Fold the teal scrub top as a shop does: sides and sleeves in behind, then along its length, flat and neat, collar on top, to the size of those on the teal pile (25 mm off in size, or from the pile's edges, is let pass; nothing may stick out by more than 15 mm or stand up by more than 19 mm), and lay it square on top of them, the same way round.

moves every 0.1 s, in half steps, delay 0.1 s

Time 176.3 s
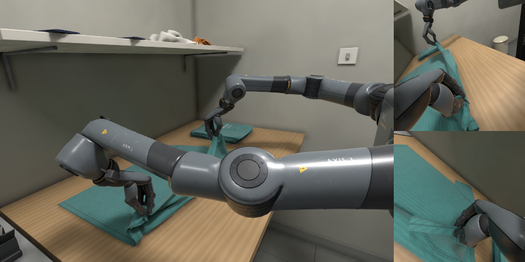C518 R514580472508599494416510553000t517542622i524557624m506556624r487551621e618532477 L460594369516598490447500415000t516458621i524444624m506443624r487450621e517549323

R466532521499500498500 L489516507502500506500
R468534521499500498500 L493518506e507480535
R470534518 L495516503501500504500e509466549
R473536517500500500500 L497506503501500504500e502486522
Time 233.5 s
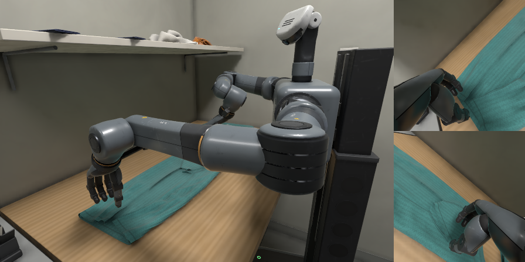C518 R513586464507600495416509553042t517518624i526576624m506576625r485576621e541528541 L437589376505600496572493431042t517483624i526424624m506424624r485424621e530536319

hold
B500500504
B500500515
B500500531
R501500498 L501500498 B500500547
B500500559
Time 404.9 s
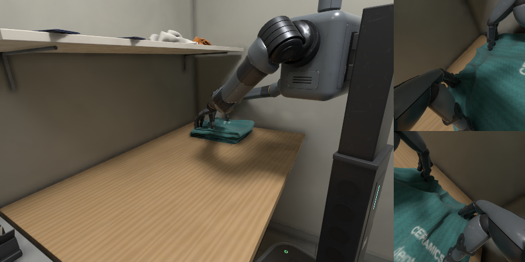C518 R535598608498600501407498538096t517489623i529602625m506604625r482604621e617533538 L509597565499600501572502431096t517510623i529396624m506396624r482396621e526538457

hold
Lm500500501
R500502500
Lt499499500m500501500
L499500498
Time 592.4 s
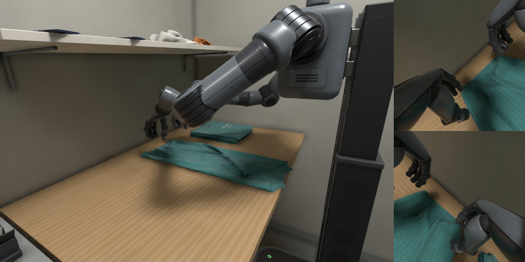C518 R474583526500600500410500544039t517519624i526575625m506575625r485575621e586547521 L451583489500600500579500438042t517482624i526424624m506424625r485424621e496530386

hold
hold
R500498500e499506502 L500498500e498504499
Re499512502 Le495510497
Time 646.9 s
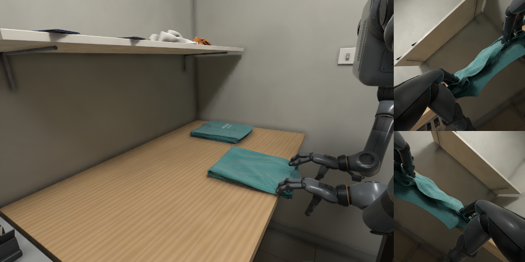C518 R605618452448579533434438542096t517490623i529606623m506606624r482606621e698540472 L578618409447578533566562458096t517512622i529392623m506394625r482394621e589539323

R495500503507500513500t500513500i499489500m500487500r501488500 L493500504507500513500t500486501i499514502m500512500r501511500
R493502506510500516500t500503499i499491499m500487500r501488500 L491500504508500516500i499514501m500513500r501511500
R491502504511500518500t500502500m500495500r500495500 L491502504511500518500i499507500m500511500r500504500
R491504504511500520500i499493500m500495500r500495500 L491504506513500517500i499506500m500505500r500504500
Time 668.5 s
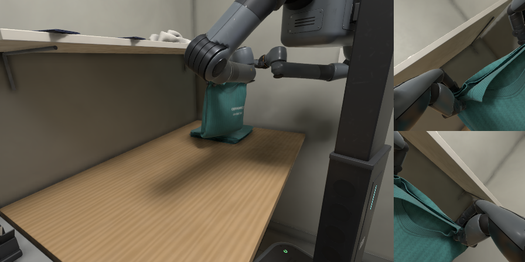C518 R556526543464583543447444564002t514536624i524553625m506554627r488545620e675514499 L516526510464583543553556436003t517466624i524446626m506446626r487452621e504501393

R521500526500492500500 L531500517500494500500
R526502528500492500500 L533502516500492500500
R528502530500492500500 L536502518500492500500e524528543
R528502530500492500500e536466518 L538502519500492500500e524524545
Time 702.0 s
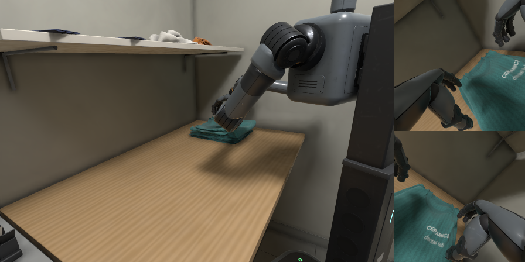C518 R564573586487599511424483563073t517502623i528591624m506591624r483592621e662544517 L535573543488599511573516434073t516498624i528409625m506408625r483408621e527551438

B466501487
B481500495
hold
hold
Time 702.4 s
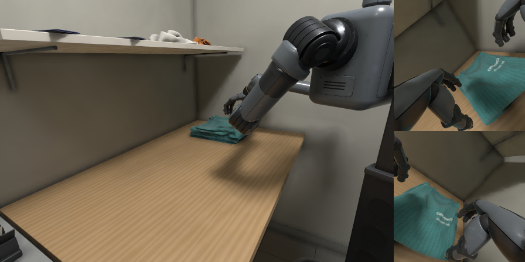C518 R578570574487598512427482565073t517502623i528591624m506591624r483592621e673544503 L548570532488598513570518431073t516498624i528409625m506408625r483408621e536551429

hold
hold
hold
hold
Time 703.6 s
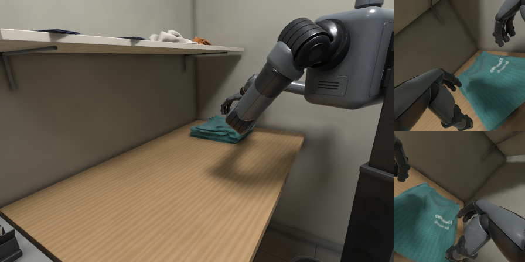C518 R573570578487598512426482564073t517502623i528591624m506591624r483592621e671544506 L544571536488598513571518432073t516498624i528409625m506408625r483408621e534551431

B552501518
B555501517
B553501515
B546501515
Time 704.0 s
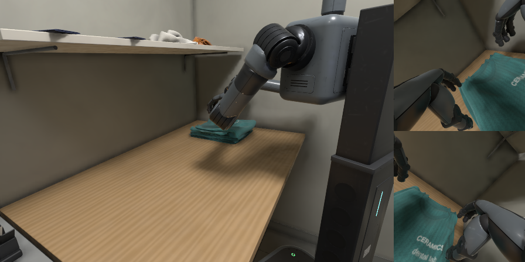C518 R552572596487599511423483561073t517502623i528591624m506591624r483592621e655544526 L525572553487599512575517436073t516498624i528409625m506408625r483408621e522551445

B535500511
B521500505
hold
hold
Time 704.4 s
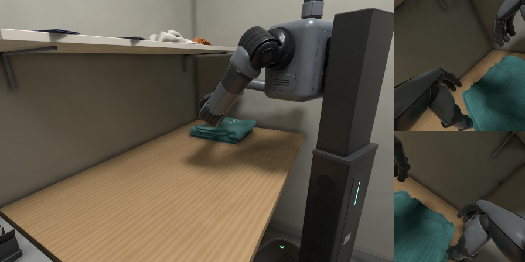C518 R540572605487599510421483559073t517502623i528591624m506591624r483592621e643544540 L514572561487599511576517438073t516498624i528409625m506408625r483408621e513551455

hold
hold
hold
R494506502495498497500t500502500i500497500m500498500r500499500
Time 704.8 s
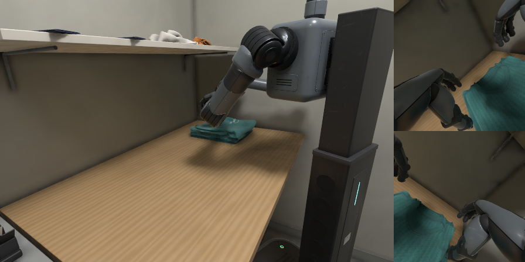C518 R541571604486598511421482559073t517502623i528591624m506591624r483592621e643544540 L515571560487598512576517438073t516498624i528409625m506408625r483408621e513551455

R495506497492498494500t500508500i499492500m500493500r501494500
R495506495492498492500t500513500i499487500m500488500r501489500
R495510495489496490500t500512500i499488500m500488500r501489500
R491512498487496491500t500503500i500497500m500499500
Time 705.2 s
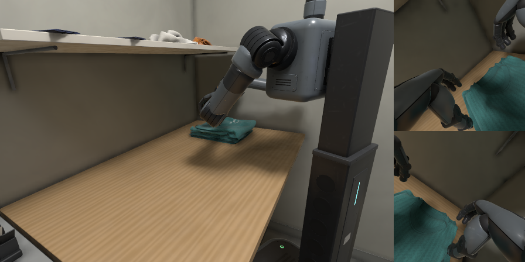C518 R540573604491599505419489558055t517511624i527581625m506583625r484584621e641542542 L515571560487598511576517438073t516498624i528409625m506408625r483408621e513551455

R490516501487496491500t501516498i499491499m500496499r501494500
R490516501487496489500t500502500i500498500m500496500
R489516499489494488500t500502500m500495500
R489518499489494488500t500509499i500494500m500496500
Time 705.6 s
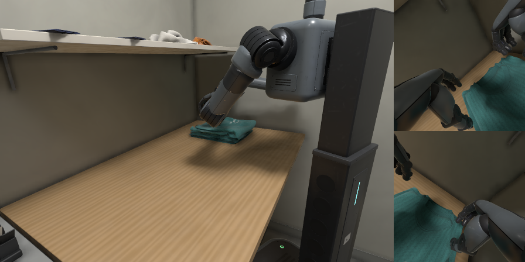C518 R538576603498600495417502556039t517520623i526574624m506577624r485577621e636539545 L515572560487598511576517438073t516498624i528409625m506408625r483408621e513551455

R490520501489496490500t500499500i500501500m500499500
R489520505490498492500
R489520505492496492500
R491520504494496493500m500501500
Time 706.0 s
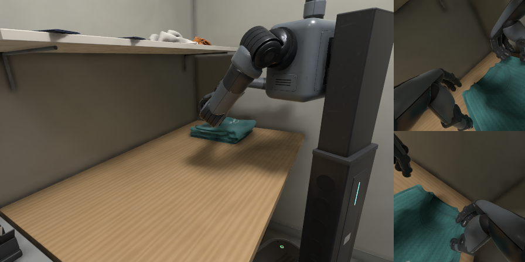C518 R536581604506599487416512553039t517520623i526575624m506575624r485576621e628536546 L515572560487598511576517438073t516498624i528409625m506408625r483408621e513551455

R491522504497498495500
R489524507497500497500
R490524509
R491524513499500498500
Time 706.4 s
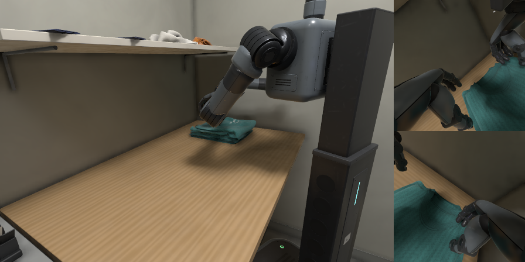C518 R534586605509598483416517551041t517518623i526576624m506576624r485576621e622534547 L515572560487598511576517438073t516498624i528409625m506408625r483408621e513551455

R491524515
R489522513
R489520513500500500500
R488516511
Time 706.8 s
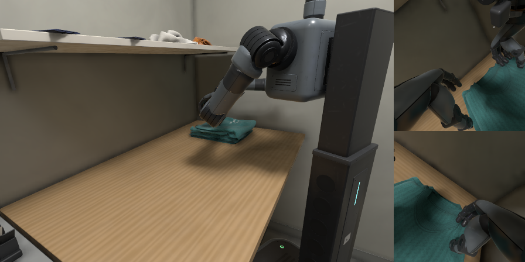C518 R532591608510598483416518551041t517518623i526576624m506576624r485576621e616532546 L515572560487598511576517438073t516498624i528409625m506408625r483408621e513551455

R490514509
R491512506
R495510505
R497508503
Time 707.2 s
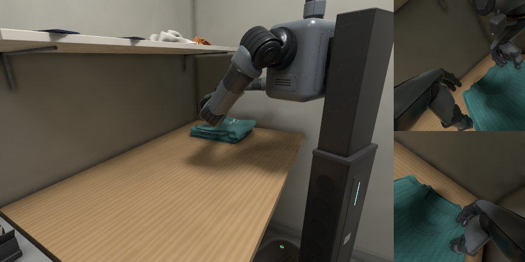C518 R530594610510598483416518551041t517518623i526576624m506576624r485576621e610529545 L515572560487598511576517438073t516498624i528409625m506408625r483408621e513551455

R497508503
R497508503
R497506503
hold
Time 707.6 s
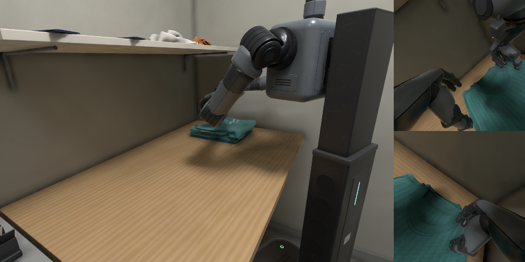C518 R529596610510598483416518551041t517518623i526576624m506576624r485576621e607528545 L515572560487598511576517438073t516498624i528409625m506408625r483408621e513551455

hold
hold
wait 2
R500496500
R500492500
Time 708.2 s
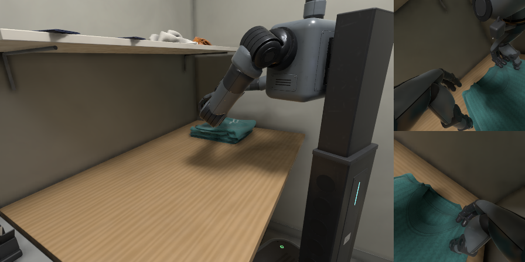C518 R529596610510598483416518551041t517518623i526576624m506576624r485576621e606528545 L515572560487598511576517438073t516498624i528409625m506408625r483408621e513551455

R498488501
R498484501
R498480501
R500478500
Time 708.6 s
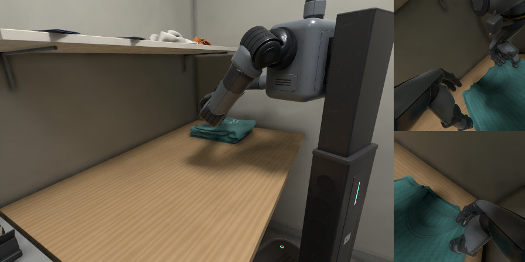C518 R528593611510598483416517551041t517518623i526576624m506576624r485576621e607527545 L515572560487598511576517438073t516498624i528409625m506408625r483408621e513551455

R502474499
R504468499
R510462491501500502500
R517460485502500501500
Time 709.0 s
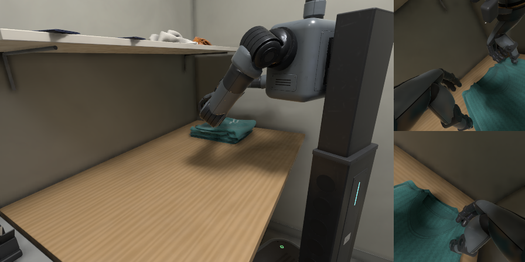C518 R529587610510598483416517551041t517518623i526576624m506576624r485576621e610528547 L514572560487599511576517438073t516498624i528409625m506408625r483408621e513551455

R524470479502500501500
R524480475501500502500
R526492475499502502500
R528496474499502504500
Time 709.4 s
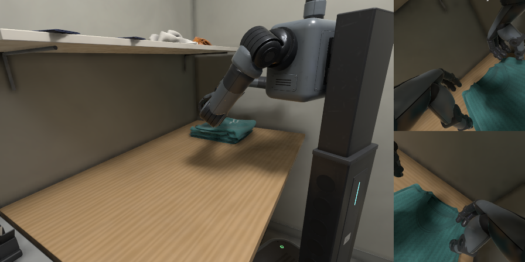C518 R534581606508599485416515552041t517518623i526576624m506576624r485576621e621533547 L515572560487599511576517438073t516498624i528409625m506408625r483408621e513551455

R529498470499502504500e552520495
R531498469499502504500
R531500467499502504500
R533500467497502505500
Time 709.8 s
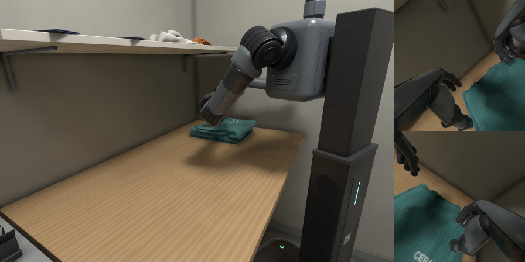C518 R540581599505599485416512553041t517518623i526576624m506576624r485576621e632538546 L515572560487599511576517438073t516498624i528409625m506408625r483408621e513551455

R531500467497502503500
R531500469497504503500
R527498470497504505500
R528500472
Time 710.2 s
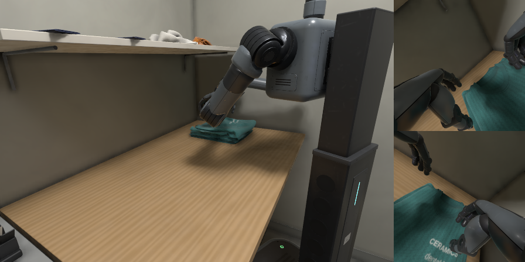C518 R547581592501599483417510555041t517518623i526576624m506576624r485576621e642542542 L515572560487599511576517438073t516498624i528409625m506408625r483408621e513551455

R524500475499502502500
R519500478499502502500
R510500489499502502500
R503500497
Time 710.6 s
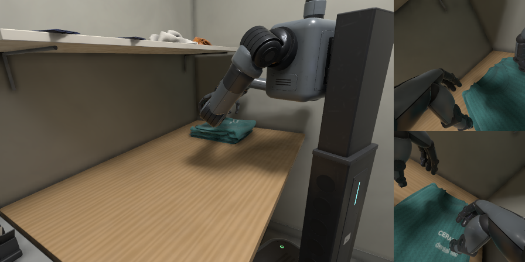C518 R551580587498599483418508556041t517518623i526576624m506576624r485576621e649545539 L515572560487598511576517438073t516498624i528409625m506408625r483408621e513551455

hold
hold
L511500495499500498500t501498500i500502500m500503500r500502500
R499502498 L522500488498498494500t501492500i499507500m500508500r501508500
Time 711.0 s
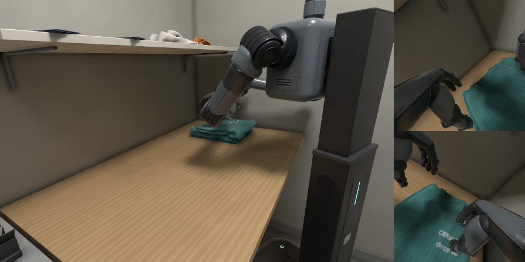C518 R551581587498598483418508556041t517518623i526576624m506576624r485576621e650545538 L515572560487599511576517438073t516498624i528409625m506408625r483408621e513551455

R499504498 L527502485498498492500t500489500i499511500m500512500r501511500
R500506500 L528504482496498493500t500489500i499511500m500512500r501511500
R500506500 L532506481496498493500t500491500i499509500m500505500r500505500
R500506500499500502500 L536506480496498491500t500497500m500504500r500505500
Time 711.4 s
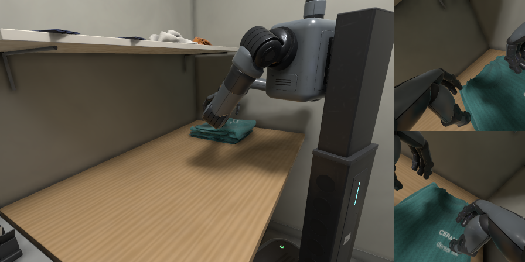C518 R551581587498598482418508556041t517518623i526576624m506576624r485576621e650545538 L521572557492599509578512439050t517487624i527420625m506421625r484420621e515553454

R500506500 L538508480497498490500t500498500
R502506499 L538508480497498490500t500499500i500503500
R502508499 L538508480496498491500t501487498i499508498m500504499
R500508500 L538510480496500491500t500498500i500501500m500501500e511508495
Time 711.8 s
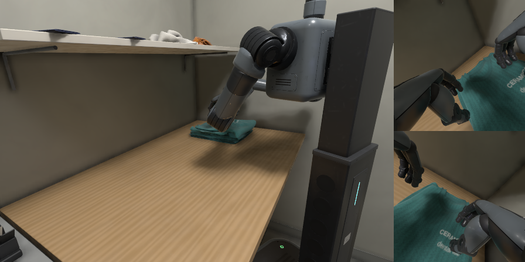C518 R552583587497598482418508556041t517518623i526576624m506576624r485576621e650545537 L529574552499600507580505440043t517484624i526425625m506424625r485423621e519555452

R500508500501500502500 L537512482497500490500i500498500e499502496
R501508502 L535514483497498490500e491498498
R501508502 L533516483496498493500e497500497
R500510500 L531516486496500493500i500499500
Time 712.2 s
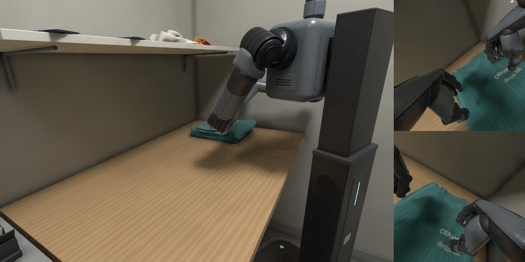C518 R552585587496598482418507556041t517518623i526576624m506576624r485576621e651546537 L537577548506600505580498440041t517482624i526425625m506425625r485423621e520556451

R502510499 L528516489498500492500
R502510499 L524516490498498494500
R501510502 L519516493e503502497
R501510502 L515518494499500498500e494498500
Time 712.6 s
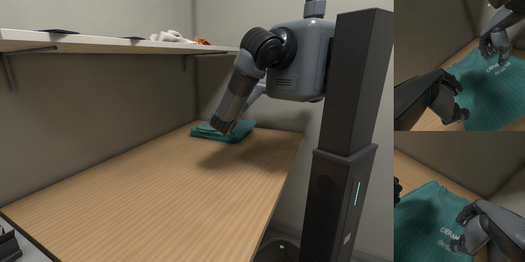C518 R552587587496598482418507556041t517518623i526576624m506576624r485576621e650546536 L543580546510599503580494441041t517482624i526424625m506425625r485423621e522558450

R501510504 L512520497e488496501
R503510503 L508522500e490496503
R503510505 L509522502e496498501
R503510505 L506522500
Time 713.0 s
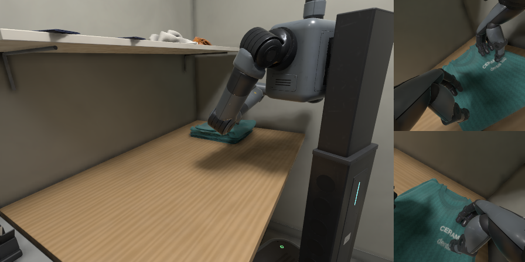C518 R552589588496598482418507556041t517518623i526576624m506576624r485576621e650547536 L546585545511599503580493441041t517482624i526424625m506425625r485423621e520557450

R503510503 L504522501
R502510501 L502522499
R501510502 L502518499
R501508502 L500516500
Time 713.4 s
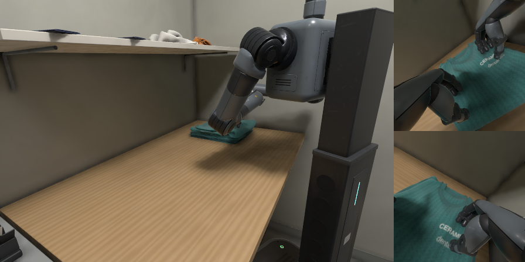C518 R553592589496598482418507556041t517518623i526576624m506576624r485576621e650547536 L547590546511599503580493441041t517482624i526424625m506425625r485423621e521557449

R501508502 L500514500
R502508499 L499514498
R500506500 L499512498
R500506500 L500510500
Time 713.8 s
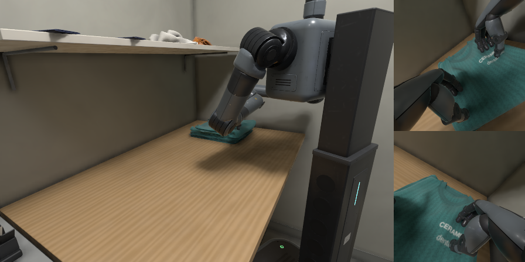C518 R553593589496598482418507556041t517518623i526576624m506576624r485576621e650547535 L547593546511599503580493441041t517482624i526424625m506425625r485423621e521558449

R500506500 L500508500
R500506500 L500506500
L500504500
hold
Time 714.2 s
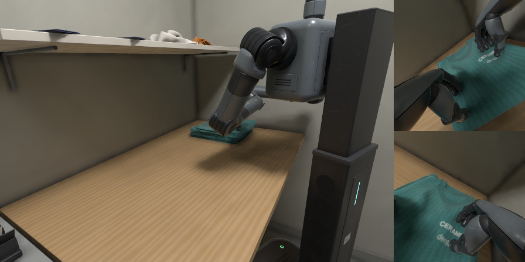C518 R553595589496598482418507556041t517518623i526576624m506576624r485576621e650548535 L547594546511599503580493441041t517482624i526424625m506425625r485424621e521558448

hold
R500494500 L500494500
R500486500 L500488500
R500478500 L500480500
R500474500 L500474500
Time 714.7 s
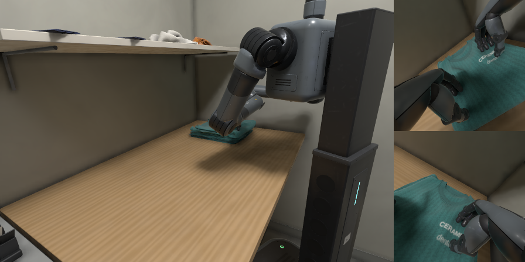C518 R553593589496598482418507556041t517518623i526576624m506576624r485576621e650547535 L547593546511599503580493441041t517482624i526424625m506425625r485424621e521558448

R500472500 L500472500
R500472500 L500472500
R500476500 L500474500
R500480500 L500478500e494494510
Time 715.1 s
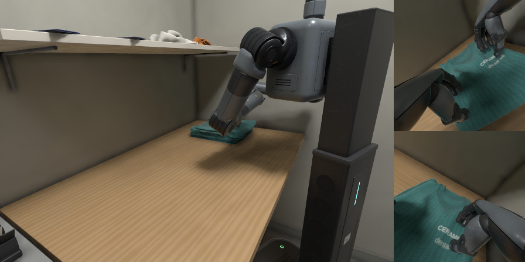C518 R553587589496598482418507556041t517518623i526576624m506576624r485576621e651546537 L547588546511599503580493441041t517482624i526424625m506425625r485424621e521558449

R500486500 L502486499
L500496500
hold
L500500500
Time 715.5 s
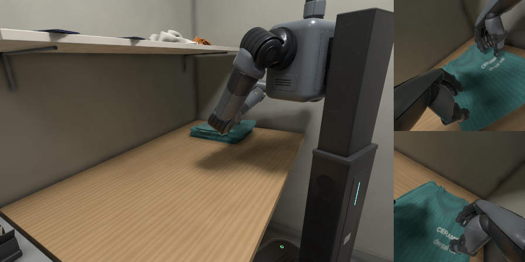C518 R553585589496598482418507556041t517518623i526576624m506576624r485576621e651546537 L547585546511599503580493441041t517482624i526424625m506425625r485424621e520557451

Rt500496500i500503500m500503500r500503500 L498498501t500503500i500498500m500497500r500498500
R497494503502502501500t500491500i501509500m500509500r499509500 L490494503501500504500t500508500i501492500m500492500r499493500
R492488508507502502500t500486500i501514500m500514500r499514500 L483488505502500506500t500513500i501487500m500487500r499487500
R490482511509502504500t500483500i502516500m500517500r498517500 L477484506502502508500t500517500i502484500m500484500r499484500
R491482513509502504500t500484500i501514500m500515500r499515499 L475482507502502508500t500517500i501484500m500484500r499484500
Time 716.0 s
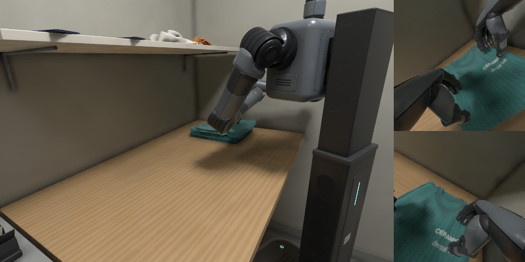C518 R552583590495599484418505557057t517510623i527584625m506584624r484584622e651546537 L545583546509600504580495441055t517489624i527417625m506417625r484417621e519556451

R489480513511502503500i501509500 L473480507502502508500m500489500
R489480513511502501500 L471480508503502510500
R489480513511502501500 L471480508503502510500
R487480514511502503500 L471478508503502510500
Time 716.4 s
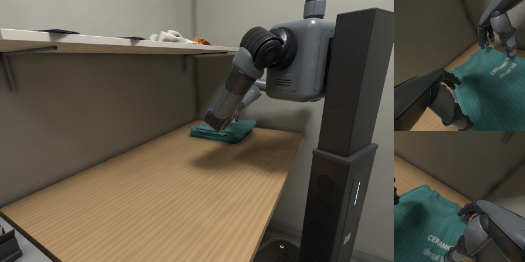C518 R550579594493599492419499558088t517495623i528598625m506599624r483599621e650545538 L539579548502600505580501439088t517506624i528401625m506401625r483401621e516555452

R487480514511502503500 L471478508503502510500
R489480513511502503500 L471480508503502510500
R491480513511502503500 L471482508502502508500
R490482511511502503500 L472482505502500508500
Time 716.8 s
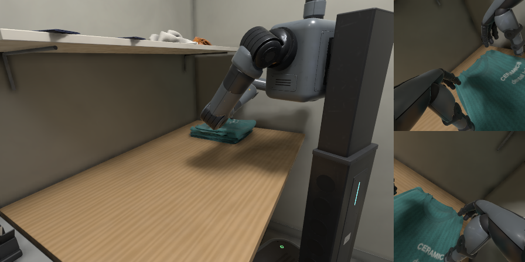C518 R547575597491600500420493559088t517494623i528599625m506599624r483599621e648545539 L532575550495600507578508438088t517506624i528401625m506401625r483401621e513553453

R490484511511502501500 L476482504502500508500
R490486511509502502500 L481486505502502508500
L488492503
R498498501
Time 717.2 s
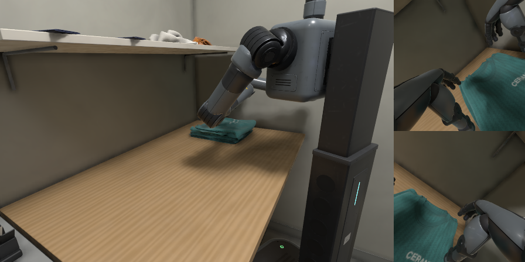C518 R545571600489599508421487560088t517494623i528599625m506599624r483599621e647545539 L527571551490599509577513438088t517506624i528401625m506401625r483401621e510551453

hold
L500500500
B499500500
B491500497
B477500492
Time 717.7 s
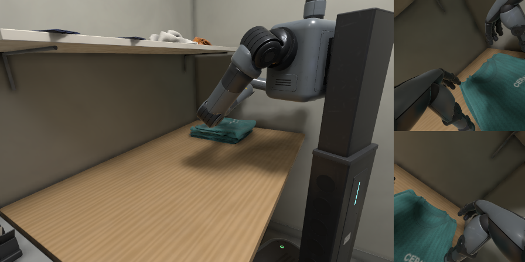C518 R545571600489599508421486560088t517494623i528599625m506599624r483599621e647545539 L526571551489599509577514438088t517506624i528401625m506401625r483401621e510551453

B462501486
B451501481
B447501481
B450501484
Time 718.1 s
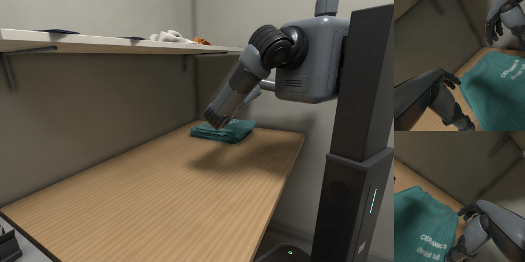C518 R557572590490599508423487562088t517494623i528599625m506599624r483599621e658545525 L537571542490599509575513435088t517506624i528401625m506401625r483401621e519551444

B459501486
B473500492
hold
hold
